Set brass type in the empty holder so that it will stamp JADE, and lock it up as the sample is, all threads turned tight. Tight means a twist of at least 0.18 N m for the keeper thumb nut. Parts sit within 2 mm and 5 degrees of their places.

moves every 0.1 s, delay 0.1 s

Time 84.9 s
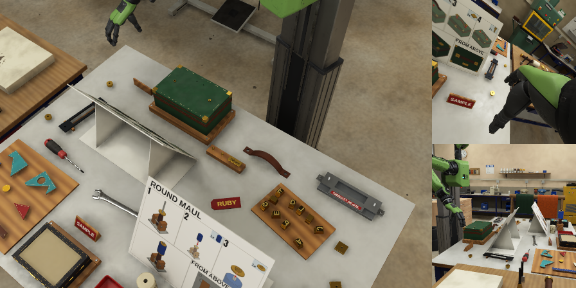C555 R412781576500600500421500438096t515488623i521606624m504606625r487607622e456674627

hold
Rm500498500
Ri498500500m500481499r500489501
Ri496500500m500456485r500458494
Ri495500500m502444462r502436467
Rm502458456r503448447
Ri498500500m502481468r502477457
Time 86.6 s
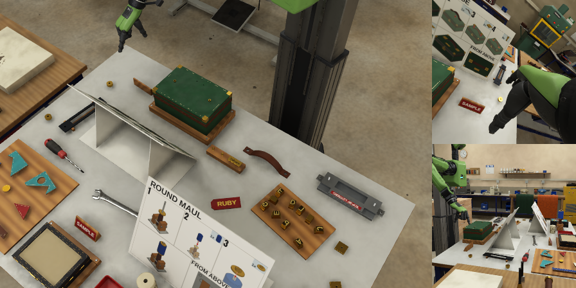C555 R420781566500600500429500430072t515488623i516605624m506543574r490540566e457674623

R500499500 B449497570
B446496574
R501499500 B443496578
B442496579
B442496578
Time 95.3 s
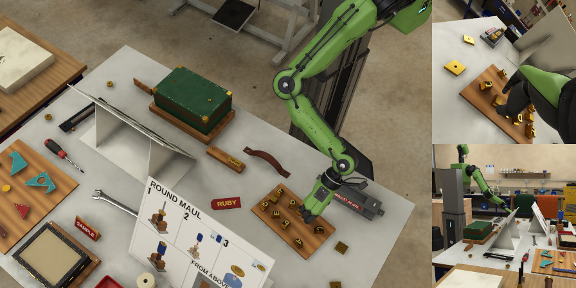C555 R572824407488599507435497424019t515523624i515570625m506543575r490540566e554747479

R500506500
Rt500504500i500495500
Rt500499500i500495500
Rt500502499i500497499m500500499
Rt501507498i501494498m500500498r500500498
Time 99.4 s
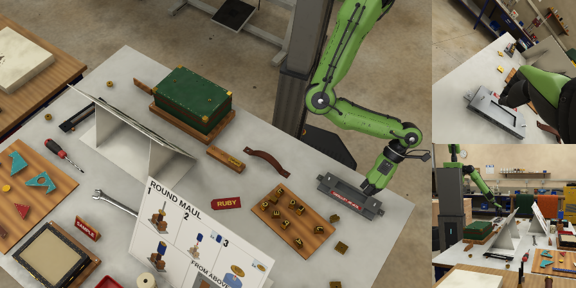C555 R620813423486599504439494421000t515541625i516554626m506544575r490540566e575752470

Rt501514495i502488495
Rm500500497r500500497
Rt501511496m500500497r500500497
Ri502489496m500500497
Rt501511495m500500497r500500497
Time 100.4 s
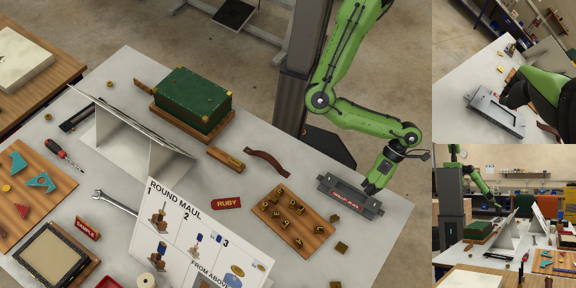C555 R620813423486599504439494421000t515542623i517552625m506544566r490541558e575752470

R498501493500487500500t500489500i499510501m500500505r500499505
R497502489501479501500t500478500i498521501m500500509
R496502486501472501500t500477501i498522501m500500509r500499506
R496502486500469502500t500485501m500500502r500499505
R497501486500468502500t500495500i499505500m500500502
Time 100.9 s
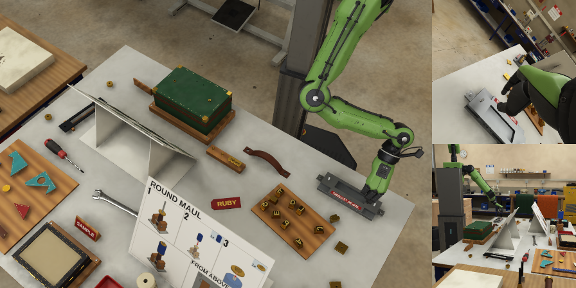C555 R618814419484599500465494407017t515525623i516570626m507543573r490541562e568747468

R497501486500468503500i499500500r500500502
R497501487500468503500t500501500
R496501487500469503500
R496500488500469504500t500501501i500499500
R497500489500468504500
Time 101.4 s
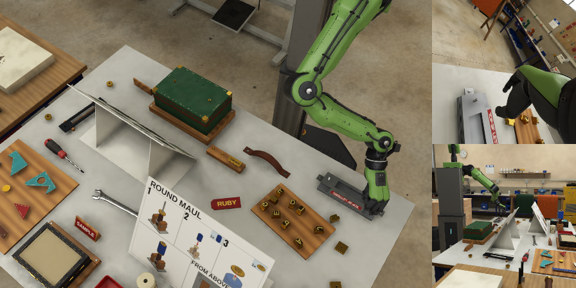C555 R616815411481598490523494403024t515520624i515574626m507543574r490540566e558732461

R497500490501469504500i500498499
R496500490501469504500t500501500
R495501491501469504500t500501500
R493501491501469504500
R491500492501469503500
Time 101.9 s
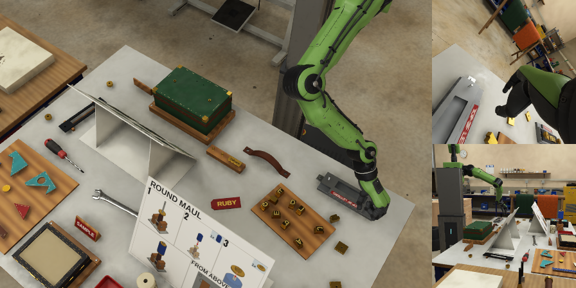C555 R614815405482596480573500432022t515521624i515572625m507543574r490540566e556717452

R489500494502468502500
R487499497501468502500
R483499500500469500500
R480499503499469498500
R476502507496470497500
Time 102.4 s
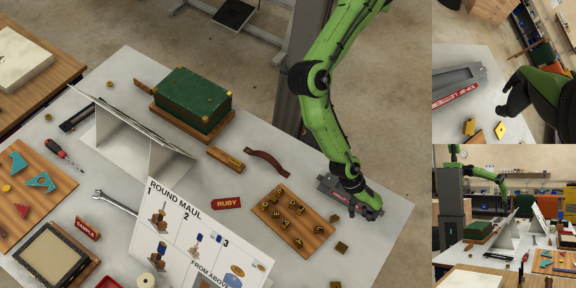C555 R608815402491596473599504484022t515521624i515572625m507543574r490540566e557709447

R473506510492472495500
R475510511488477495500
R480513510487484495500
R486513509489490496500
R492510507492494498500
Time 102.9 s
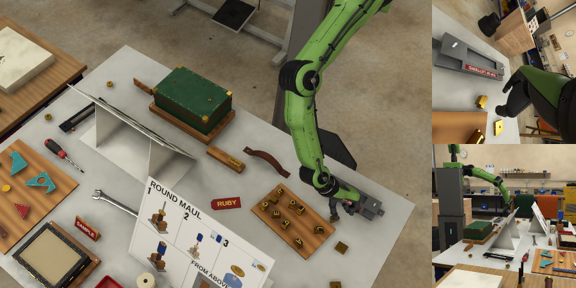C555 R596819406514590459596499529022t515521624i515572625m507543574r490540566e552715454

R497505504495497499500
R500502501
hold
hold
hold
hold
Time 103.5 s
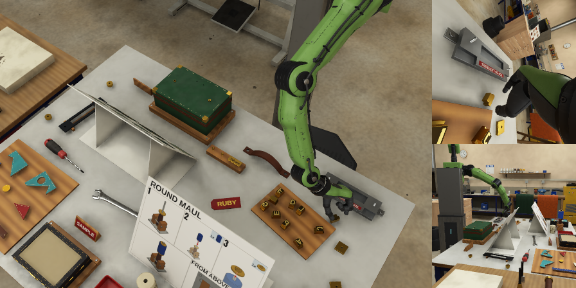C555 R594822407518586452594499535022t515521624i515572625m507543574r490540566e551720458

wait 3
R496507507496497498500t500501500
R492515512492496495500t500505499i500496500m500500499r500500499
R494518511492499496500t500502500i500498500m499500500r500500501
R499517505494503498500t500503500i500498500r500499500
R501513501496504500500t501507499i501494499m500500498r500500498
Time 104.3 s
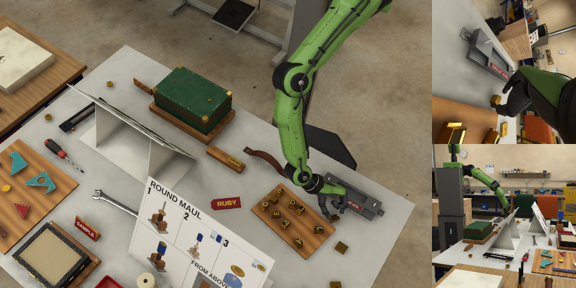C555 R592826411523581446593498538018t515524624i515570625m506543574r490540566e550726464

R501509500t500504500i500496500m501500500r500500499
R501504500499501500500t500503500m500500501r500500501
Rt499496501i499498501
Ri500497500r500500501
Ri500496500
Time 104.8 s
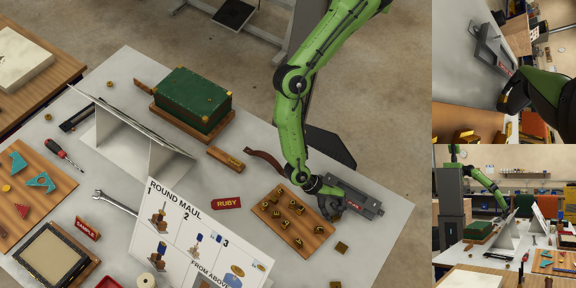C555 R592830411522579442594499534012t515528624i515566625m506543574r490540566e551731467

Ri500495500
hold
Ri500495500
R499499500i501494500
R498496500500500500500i501494500
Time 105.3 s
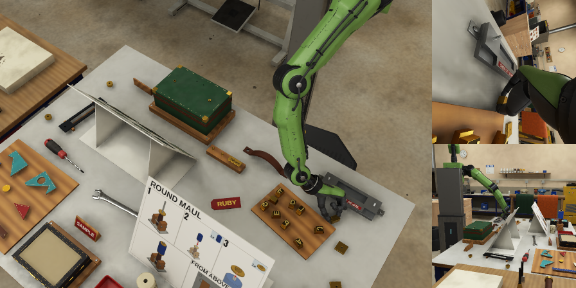C555 R592830411522579442594499534013t515525625i515561626m506543575r490540566e551731467

R497493500501498500500t501506499i501496499m500500499
R498488499503496500500t500511498i501492497m500500497r500501498
R499484499506496500500t501517496i502489495r500500497
R501487498511503497500t501515496m500500497r500500497
R502493499517513494500t501516496i502486495m500500497r500500497
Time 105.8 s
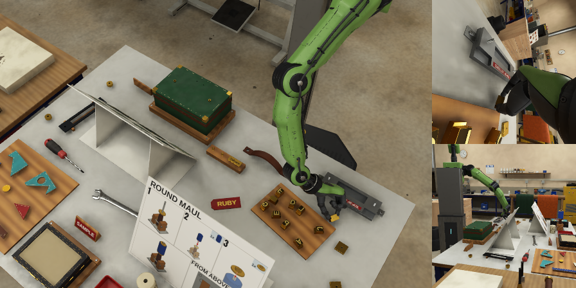C555 R591826411524581447592498538010t515526625i516558626m506544572r490541565e550726464

R502498499521518493500m500500497r500500497
R502498499521519492500m500500497r500500497
R501499499521519493500
R502499499521519493500m500500497r500501497
R502499499521520493500
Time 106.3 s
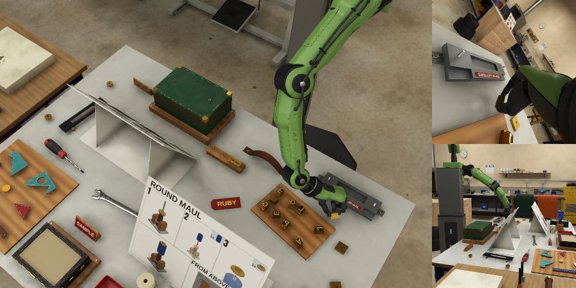C555 R592824411523593471597477505009t515527624i516558626m506544568r490540560e551726462

R501500499521520493500m500500497r500501497
R501499499521520493500
R501499499521519492500m500500497r500501498
R500500500520519492500
R500501500521520492500
